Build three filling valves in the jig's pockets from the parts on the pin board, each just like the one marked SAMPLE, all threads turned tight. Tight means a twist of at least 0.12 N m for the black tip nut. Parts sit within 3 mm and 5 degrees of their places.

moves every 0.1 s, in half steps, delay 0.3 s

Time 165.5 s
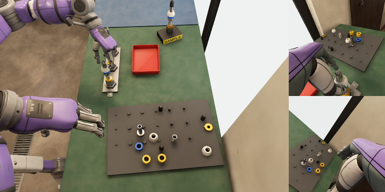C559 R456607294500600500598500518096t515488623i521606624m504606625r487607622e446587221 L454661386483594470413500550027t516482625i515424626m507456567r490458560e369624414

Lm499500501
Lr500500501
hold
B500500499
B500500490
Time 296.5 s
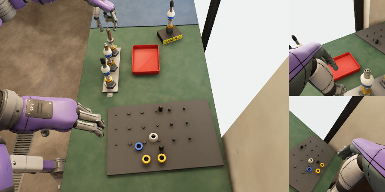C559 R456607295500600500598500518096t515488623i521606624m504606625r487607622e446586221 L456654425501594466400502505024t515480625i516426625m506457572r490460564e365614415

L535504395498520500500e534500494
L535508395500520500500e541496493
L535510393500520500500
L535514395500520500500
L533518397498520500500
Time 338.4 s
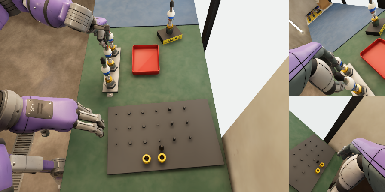C559 R456607294500600500598500518096t515488623i521606624m504606625r487607622e446586221 L454654408501600499498499400024t515472624i524433625m507434625r490460566e380605412

L498502500
L500500500500500500500
L500500500t500501500m500501500
Lt500496500i500505500m500505500
Lm500505500
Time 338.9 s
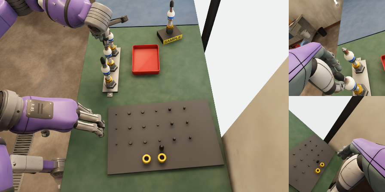C559 R456607294500600500598500518096t515488623i521606624m504606625r487607622e446586221 L454654408500600501543501410024t515473624i524433625m507434625r490460566e393600406

Li500505500m500505500e500494500
Lt500497500i500505500m500506500
Lt499497500i500505500m500506500
L500500500i500505500m500501500
Lt500498499i500501499m500502498
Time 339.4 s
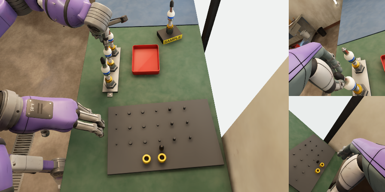C559 R456607294500600500598500518096t515488623i521606624m504606625r487607622e446586221 L454654408500600500543500410015t516469624i524439625m507439626r490460566e393600406

Lt501493498i499502499m499503498r500499498
Lt501490497i499503498m499505497r500500497
Lt501493498i499503499m500504498r500500497
L500500500500504500500i499504499m500505499r500500497
Re500500498 L500498500500512500500r500500497e492490501
L500498500500538500500r500500497
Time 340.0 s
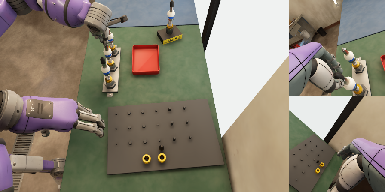C559 R456607294500600500598500518096t515488623i521606624m504606625r487607622e446586221 L453654408500600500543500410011t515467624i524441625m506441625r490460564e393599406

L498500500500572500500t500493498m500504498r500500497
L498500500500592500500
L498500500500600500500t499491498r500499498
L500500498500602500500t499490497i499505498m500504498r500499498
L500500498500600500500
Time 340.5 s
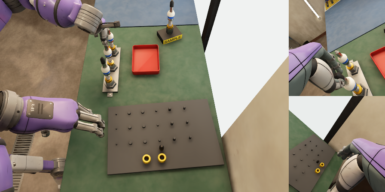C559 R456607294500600500598500518096t515488623i521606624m504606625r487607622e446586221 L453654408500600500508500400011t517468624i523441625m506443625r490460559e387599408

L498500500498600500500r500499498
L498500502498600500500t498490497
L498500502500598500500
L498500500500598498500
L498500500498598498500
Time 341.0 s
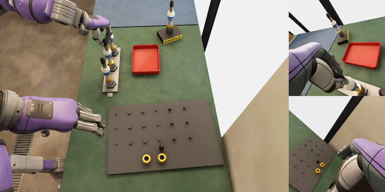C559 R456607294500600500598500518096t515488623i521606624m504606625r487607622e446586221 L453654408499600500425499434010t517467624i523441625m506442625r490458556e364607415

L498500502498598500500
L501500504500598500500
L502500502500598500500e541484501
Re502504500 L502500502500580498500
Re500504502 L502498500500542498500e526488498
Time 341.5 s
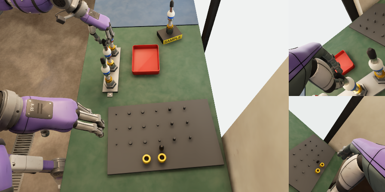C559 R456607294500600500598500518096t515488623i521606624m504606625r487607622e446586221 L453654408499600500401499515010t516467624i523441625m506442625r490458556e355611415

hold
Lt498492498i500504499r500499500
Lt498494498m500504499
L500500500500498500500t499497499i500502499m500502499
L500500498500492500500t500499500i499500500m500501500r500501500
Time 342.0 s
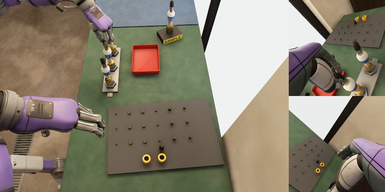C559 R456607294500600500598500518096t515488623i521606624m504606625r487607622e446586221 L453654409500600500418500557010t516467624i523441625m507442625r490458556e362608415

L498500498500478502500t501500500i499499500m500499500
L498500500500456502500t500501500i499498500m500498500
L498500500500434500500t500502500i500498500m500498500
L500500500500420500500t500502500i500497500m500498500
L500500498500410500500t500503500i500496500m500496499
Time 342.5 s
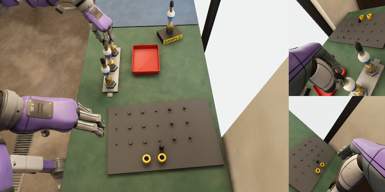C559 R456607294500600500598500518096t515488623i521606624m504606625r487607622e446586221 L453654409499600500409499542014t516469624i523440625m507440626r490458556e359609415

L500500498500402500500t500501500i500497500
L502500498500398498500
L504498499500396498500
L502500500500394500500i500499500m500499500r500500502e566468495
L502500500500392500500t500501500m500498500r500501505
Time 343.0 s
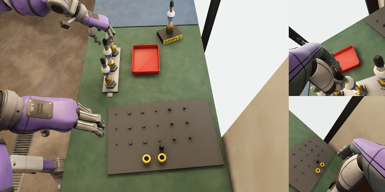C559 R456607294500600500598500518096t515488623i521606624m504606625r487607622e446586221 L453655408499600500404499472021t515471624i523436625m507435625r490458556e355611415

Re500500498 L502500502500390500500m500499500r500501506e596458482
L502504502500390502500r500501506
L502498502500388502500r500501505
L502500500500388502500e599478461
L500502500500390502500r500500502e590472456
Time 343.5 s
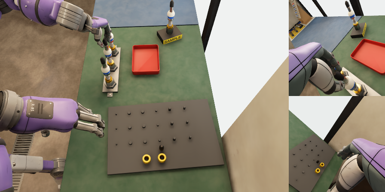C559 R456607294500600500598500518096t515488623i521606624m504606625r487607622e446586221 L453655408501600499468500405023t515472624i523435625m507434625r490459561e372604414

L500500500500390502500e579470454
L500498500500396502500r500500501e572480455
L500500500500432502500
L500500500500472500500
hold
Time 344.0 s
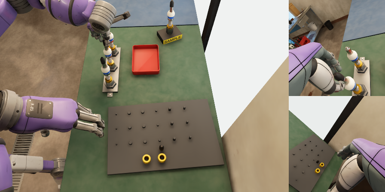C559 R456606294500600500598500518096t515488623i521606624m504606625r487607622e446586221 L454654409501600500563500422023t515472624i523435625m507434625r490460565e395596404

L500500500
Lt500498500i501502500m500502500
Lt500496500i501505500m500504500
Lt500496500m500504500
Lt499496500i500505500m500505500
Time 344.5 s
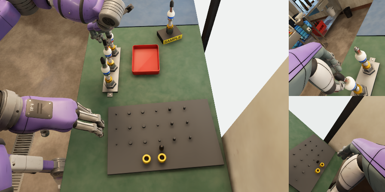C559 R456607294500600500598500518096t515488623i521606624m504606625r487607622e446586221 L454654408500600500578500438023t515472624i523435625m507434625r490460566e401596400

Lt499496500i500505500m500505500
Lt500496500i500506500m500505500
Lt500498499i499501499m500500499
Lt501494498i499502499m499502499r500500499
Lt501489496i498504498m499504498r500500497
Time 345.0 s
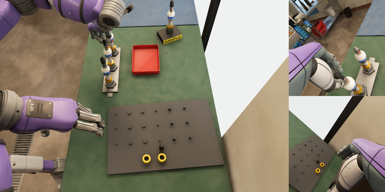C559 R456607294500600500598500518096t515488623i521606624m504606625r487607622e446586221 L454654409500600500578500437012t515468625i524441626m507440625r490460566e401596400

Lt501489497i499506498
Lt501494498i499504498m500503498r500500497
L500500500500508500500r500500497
L500500500500518500500i499504499
L500498500500548500500m500503499r500500497
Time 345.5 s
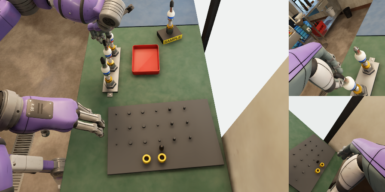C559 R456607294500600500598500518096t515488623i521606624m504606625r487607622e446586221 L454655409500600500578500437010t515466624i524441625m506440625r490460563e401596400

L498498500500582500500
L498500498500600500500t499493498r500499497e435494533
L498500498500602500500t499492498i499505498
L498500498500602500500t499491498m500504499r500499498
L500500498500602500500t499490497i499506498r500499499
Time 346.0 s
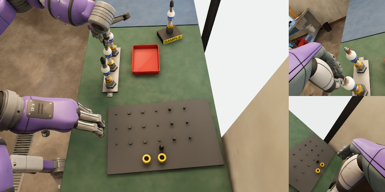C559 R456607294500600500598500518096t515488623i521606624m504606625r487607622e446586221 L454655409500600500544500410011t516466624i524441626m506441625r490460559e395596404

L500500500500602500500r500499499
L498500500500604500500m500504498r500499499
L496500501500604500500r500499499
L498500500498602500500
L498500502498600500500
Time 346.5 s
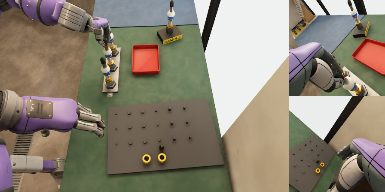C559 R456607294500600500598500518096t515488623i521606624m504606625r487607622e446586221 L453655408500600500453500412010t515466624i524441625m506440625r490458557e374600413

L498500502498600500500
L498500502498596498500
L501500504498594498500
L501500504500596500500
L500500502502598500500e542478499
